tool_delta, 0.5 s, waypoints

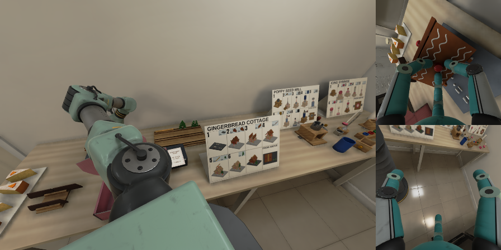R 376 194 -338, 30 65 70, 92 0 -39, 142, tips 0 -82 147, 71 41 147, -71 41 147. L -492 528 552, -66 71 -23, 4 35 94, 29, tips 0 22 146, 19 -11 146, -19 -11 146. Base. Head 62 40. Camera 1448, 0 64 76, 100 0 0

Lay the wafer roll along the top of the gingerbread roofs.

R500501500500500500500 L500500472500499501502t500500500i501500500m500500500 B500500500
